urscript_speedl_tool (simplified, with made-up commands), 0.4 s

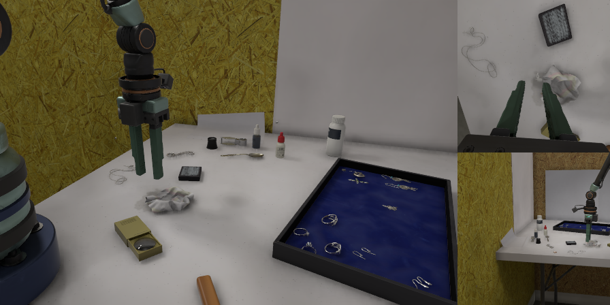R -143 252 568, 2 100 3, 91 0 -42, 29. Camera 1038, 1 35 94, 100 -2 0

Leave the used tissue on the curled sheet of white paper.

speedl(in_tool([-0.026, 0.105, 0.005, -0.05, 0.16, 0.35]), a=5)
rq_move(118)
